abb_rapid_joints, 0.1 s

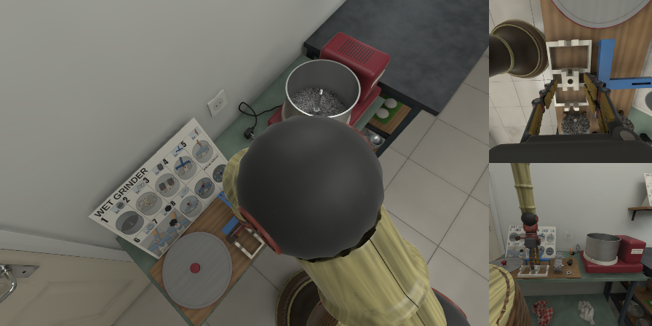R joints -3 48 -9 130 0 11 84, 490 26 75, -1 0 -100, 99 16 -1, 60. Torso joints 267. Base. Camera 345 84 951, 36 -18 -91, -63 -77 -10
MoveAbsJ [-3.1,48.2,-9.0,130.3,-0.2,10.6,84.1], vmax, fine, tool0;
g_MoveTo 59.7;
Set_torso [266.9];
Set_base [0.0,0.0,0.0];

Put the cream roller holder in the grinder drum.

MoveAbsJ [-3.2,49.9,-8.1,129.5,-0.6,8.5,84.6], vmax, fine, tool0;
Set_base [0.1,0.2,0.0];
